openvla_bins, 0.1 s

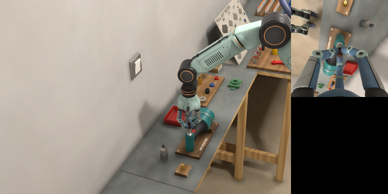R 181 113 1671, 8 83 55, -78 -29 56, 9, tips 0 -12 146, 12 7 146, -11 7 146. Base. Camera 1983, -8 -84 -54

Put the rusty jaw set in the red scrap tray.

127 120 123 130 132 134 0 128 129 127 127 128 127 129 128 128 128 128 128
